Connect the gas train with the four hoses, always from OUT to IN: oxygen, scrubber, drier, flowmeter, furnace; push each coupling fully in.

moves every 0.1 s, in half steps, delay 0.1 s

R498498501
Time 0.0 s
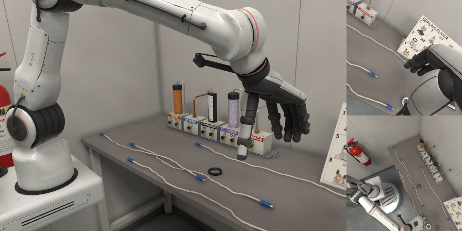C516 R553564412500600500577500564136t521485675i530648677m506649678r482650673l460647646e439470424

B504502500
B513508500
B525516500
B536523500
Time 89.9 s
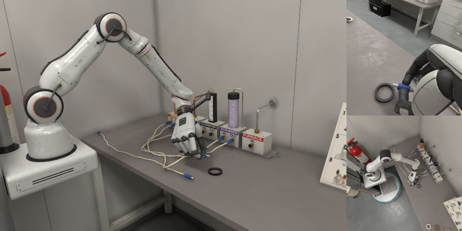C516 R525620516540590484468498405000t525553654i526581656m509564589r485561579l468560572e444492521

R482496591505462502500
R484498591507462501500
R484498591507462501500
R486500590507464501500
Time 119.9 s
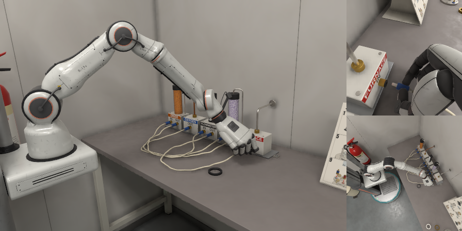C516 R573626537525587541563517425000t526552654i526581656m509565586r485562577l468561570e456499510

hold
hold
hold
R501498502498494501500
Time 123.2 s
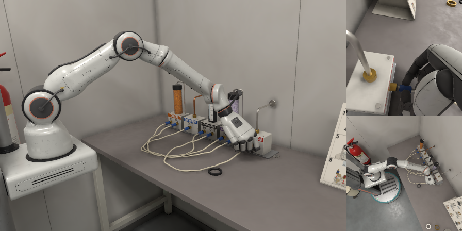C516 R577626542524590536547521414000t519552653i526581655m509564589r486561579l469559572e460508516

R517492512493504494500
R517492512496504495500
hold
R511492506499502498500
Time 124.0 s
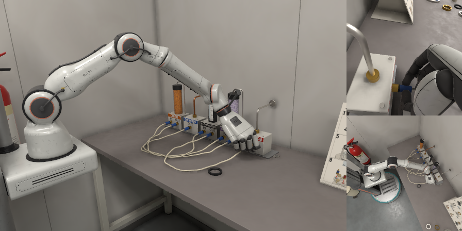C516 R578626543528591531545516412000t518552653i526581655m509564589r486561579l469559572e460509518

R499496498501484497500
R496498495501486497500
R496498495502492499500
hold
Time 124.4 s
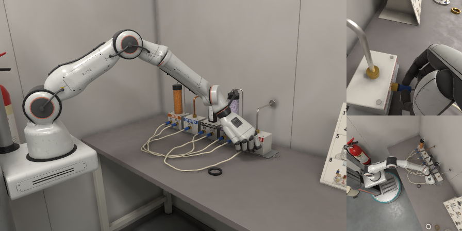C516 R578626542526590535555516418000t520552653i526580655m509564589r486561579l469559572e459506516

hold
Rt505519490i503482490
Rt502507497i501494497
R497496497t499500500i499500500
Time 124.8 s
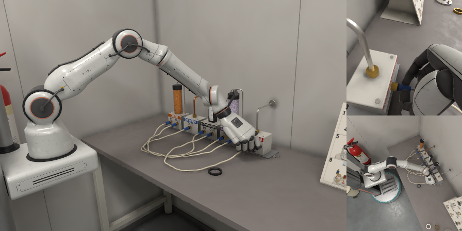C516 R578626542525590535556516418000t522552654i528580655m509564589r486561579l469559572e459506515

Rt498499500i497501500
Rt499498500i499502500
R497496497t500498499i499502499
R495480494t501495500i499505500m500499502r500499502l500499502
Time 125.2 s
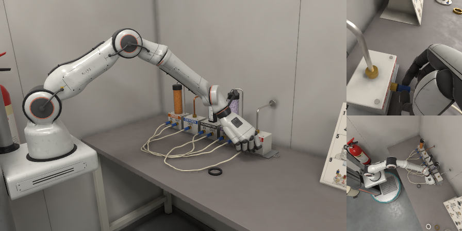C516 R578625542525590535555517418002t521549654i526582656m509564589r486561579l469559572e459505515

R495460489t502498500i500503500m500498506
R490442483t502494501i499507501m500499508r500495505l501498507
R479436477t501489502i498511501m500500509r500498508l501499505
R466434467t501490501i498510500m499500508r500499505
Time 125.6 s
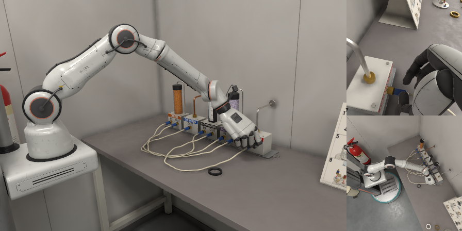C516 R577618539526590535555516418008t522546654i526587656m509563595r486559582l469558575e456500513

R455436459t501494500i499506500m499499507r500500504l501498504
R447442451r500500503l501498504
R442448445l501499505
R440454444m500500501r500500503
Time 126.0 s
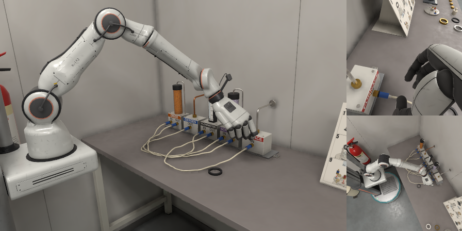C516 R568605531526590536555516418022t523536655i524597656m508562604r486557589l469555581e446487507

R439458442r500500503
R436462441r500500503l500500501
R439466442
R447474451m500500501
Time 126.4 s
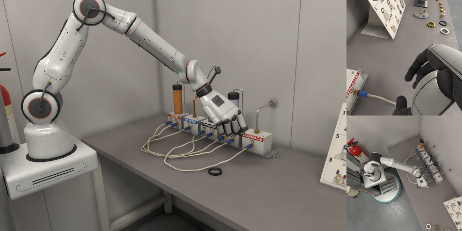C516 R554595519526590536555516418022t524536655i524597656m508562605r486557593l470555584e432476500

R459482462
R478490479
R492496493
hold
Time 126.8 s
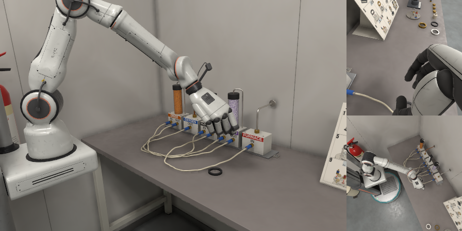C516 R546591511526590536556516418022t524536655i524597656m508562605r486557593l469555584e424470496

hold
hold
hold
hold
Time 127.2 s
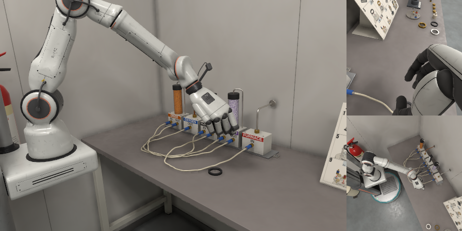C516 R546591511525590535556516418022t524536655i524597656m508562605r486557593l469555584e424471496

hold
hold
hold
hold
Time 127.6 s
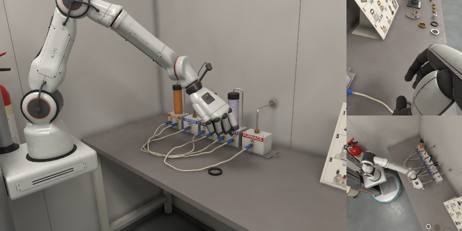C516 R546591511525590535555517418022t524536655i524597656m508562605r486557593l469555584e424471496

hold
hold
hold
hold
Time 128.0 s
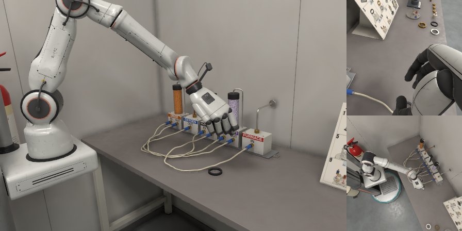C516 R546591511525590535555517418022t524536655i524597656m508562605r486557593l469555584e424471496

done
